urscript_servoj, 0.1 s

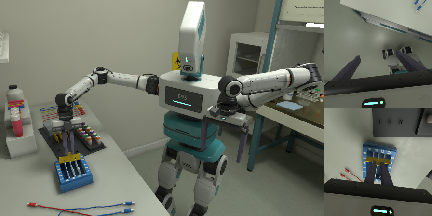R joints 109 65 -116 84 -75 70 -50, 526 -407 111, 17 16 -97, -90 43 -8, 16. L joints -15 129 35 119 -50 85 -136, 342 278 280, 0 0 -100, 0 -100 0, 128. Torso joints 336. Base. Camera 1074 496 781, -76 -50 -41, -56 83 2
servoj([1.9005, 1.1399, -2.0225, 1.4698, -1.3037, 1.2266, -0.8743]) # right
rq_move(224) # right
servoj([-0.2533, 2.2450, 0.6177, 2.0780, -0.8706, 1.4810, -2.3683]) # left
rq_move(0) # left
set_torso([0.336])
set_base([0.000, 0.000, 0.0000])

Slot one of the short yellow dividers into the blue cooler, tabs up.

servoj([1.8618, 1.0915, -2.0155, 1.3751, -1.2374, 1.2625, -0.9256]) # right
rq_move(254) # right
set_base([0.000, 0.000, 0.0002])
